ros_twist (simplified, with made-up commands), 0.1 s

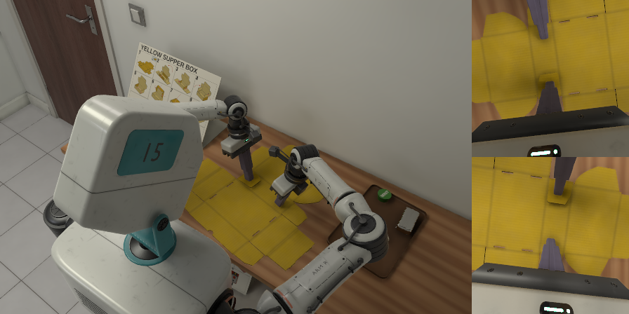R 541 -49 17, 6 24 -97, 97 -23 1, 0. L 574 86 20, -6 -25 -97, -98 22 0, 0. Base. Camera -215 -386 1064, 58 38 -72, 56 -83 0

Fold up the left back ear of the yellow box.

right_twist: {linear: {x: -0.041, y: -0.183, z: 0.055}, angular: {x: -0.42, y: 0.10, z: -0.01}}
right_gripper: {position: 0.000}
left_twist: {linear: {x: 0.000, y: -0.003, z: -0.035}, angular: {x: 0.00, y: 0.00, z: 0.00}}
left_gripper: {position: 0.000}
cmd_vel: {linear: {x: 0.000, y: 0.000}, angular: {z: 0.00}}
